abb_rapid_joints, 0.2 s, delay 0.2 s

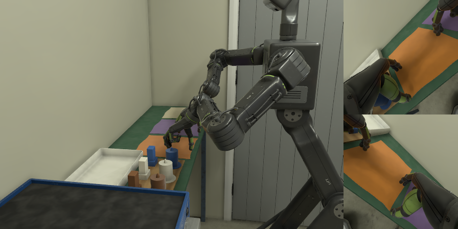R joints 84 39 -114 123 30 -69 97, 425 -105 46, -1 0 -100, 99 11 0, 80, tips 15 -1 124, 24 94 125, 7 94 125, -10 40 66, -22 39 59. L joints 49 40 -74 120 24 -79 67, 434 97 43, 0 0 -100, -99 17 0, 80, tips 15 1 124, 24 -94 125, 6 -95 125, -10 -40 66, -21 -39 59. Torso joints 479. Base. Camera 217 1292 532, 20 -94 -28, -98 -20 -2
T_ROB_R: MoveAbsJ [84.0,38.7,-114.4,122.8,30.3,-69.1,96.9], vmax, fine, tool0;
T_ROB_R: g_MoveTo 79.7;
T_ROB_R: Set_thumb [15.4,-0.7,123.8];
T_ROB_R: Set_index [23.6,93.9,125.4];
T_ROB_R: Set_middle [6.6,94.1,125.2];
T_ROB_R: Set_ring [-9.9,40.5,66.0];
T_ROB_R: Set_little [-21.6,39.3,59.4];
T_ROB_L: MoveAbsJ [49.3,40.0,-74.0,120.4,24.3,-79.0,66.6], vmax, fine, tool0;
T_ROB_L: g_MoveTo 80.1;
T_ROB_L: Set_thumb [14.9,0.7,124.0];
T_ROB_L: Set_index [23.6,-94.2,125.3];
T_ROB_L: Set_middle [6.1,-94.6,125.0];
T_ROB_L: Set_ring [-9.8,-39.8,66.0];
T_ROB_L: Set_little [-21.3,-39.0,59.2];
Set_torso [478.9];
Set_base [0.0,0.0,0.0];

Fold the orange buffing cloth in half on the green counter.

T_ROB_R: MoveAbsJ [84.0,38.5,-114.4,122.1,30.7,-68.5,96.5], vmax, fine, tool0;
T_ROB_R: g_MoveTo 79.8;
T_ROB_R: Set_thumb [15.4,-1.0,123.8];
T_ROB_R: Set_index [23.6,94.1,125.3];
T_ROB_R: Set_middle [6.5,93.9,124.8];
T_ROB_R: Set_ring [-9.9,40.6,65.6];
T_ROB_R: Set_little [-20.9,39.7,59.1];
T_ROB_L: MoveAbsJ [49.4,39.9,-74.0,119.7,24.6,-78.5,66.3], vmax, fine, tool0;
T_ROB_L: g_MoveTo 79.8;
T_ROB_L: Set_thumb [15.0,0.8,124.0];
T_ROB_L: Set_index [23.5,-93.9,124.8];
T_ROB_L: Set_middle [6.1,-94.9,124.4];
T_ROB_L: Set_ring [-9.9,-39.9,66.1];
T_ROB_L: Set_little [-21.1,-39.0,59.3];
Set_base [29.6,1.0,0.2];
